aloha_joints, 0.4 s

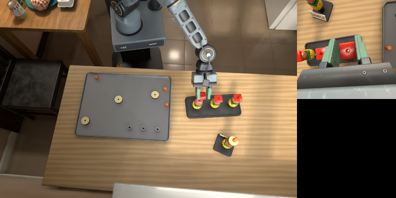R joints -38 33 93 -62 33 -89, 580 295 1024, 70 -5 -71, -8 -100 0, 34. Torso joints 522. Camera 882 50 1865, -35 1 -94, 12 99 -4
[-0.667, 0.580, 1.631, -1.078, 0.573, -1.561, 0.36, 0.522]

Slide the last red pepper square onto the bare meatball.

[-0.668, 0.629, 1.643, -1.166, 0.547, -1.458, 0.30, 0.522]
